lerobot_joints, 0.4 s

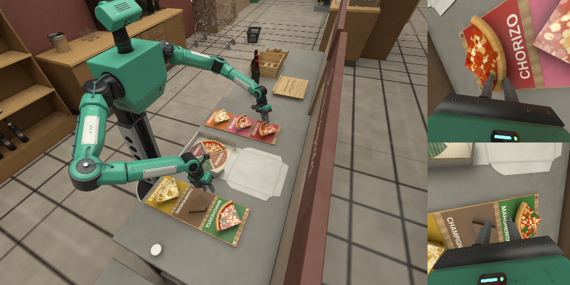R joints 75 54 -99 102 -118 56 -36, 618 -282 111, 32 9 -94, 94 4 33, 35. L joints 51 47 -63 70 -108 54 -103, 721 389 54, 36 -20 -91, -79 45 -41, 23. Torso joints 792. Base. Camera 916 -741 984, -34 62 -71, 90 43 -5
{"right_j1.pos": 74.6, "right_j2.pos": 53.8, "right_j3.pos": -98.8, "right_j4.pos": 102.0, "right_j5.pos": -117.6, "right_j6.pos": 55.7, "right_j7.pos": -35.5, "right_grip.pos": 32, "left_j1.pos": 50.7, "left_j2.pos": 47.3, "left_j3.pos": -62.7, "left_j4.pos": 70.3, "left_j5.pos": -107.8, "left_j6.pos": 54.4, "left_j7.pos": -102.8, "left_grip.pos": 21, "t1.pos": 791.7, "forward.pos": 0.0, "left.pos": 0.0, "turn_left.pos": 0.0}

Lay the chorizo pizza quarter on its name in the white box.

{"right_j1.pos": 74.1, "right_j2.pos": 57.8, "right_j3.pos": -97.4, "right_j4.pos": 86.6, "right_j5.pos": -101.2, "right_j6.pos": 45.5, "right_j7.pos": -76.6, "right_grip.pos": 35, "left_j1.pos": 50.8, "left_j2.pos": 47.3, "left_j3.pos": -62.9, "left_j4.pos": 70.2, "left_j5.pos": -108.1, "left_j6.pos": 54.6, "left_j7.pos": -102.7, "left_grip.pos": 16, "t1.pos": 791.6, "forward.pos": 0.0, "left.pos": 0.0, "turn_left.pos": 0.0}
